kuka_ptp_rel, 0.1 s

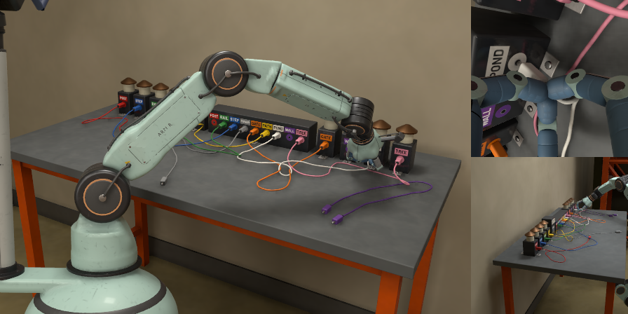R joints 78 40 72 66 48 106, 302 -679 37, 61 -36 -70, -52 49 -70, 1, tips 0 -10 131, 7 1 134, -8 2 133. Torso joints 17. Base. Camera -1051 -278 582, 93 -1 -37, -1 -100 2

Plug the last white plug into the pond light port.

PTP_REL {A1 -0.20, A2 0.43, A3 -0.79, A4 -0.33, A5 -0.01, A6 0.58}
GRIP(9.7)
